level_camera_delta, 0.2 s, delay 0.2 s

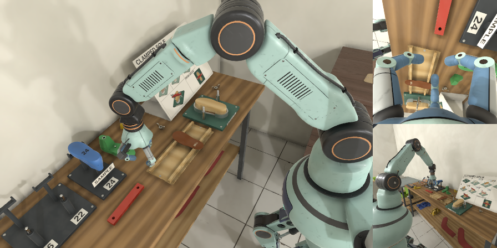R -192 685 577, 0 100 1, -65 0 76, 44, tips 0 -32 137, 25 15 132, -25 15 131. Base. Camera 801, -5 68 73, 100 7 0

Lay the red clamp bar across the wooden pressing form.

R439514417499467500503t500501496i502501501m497501501
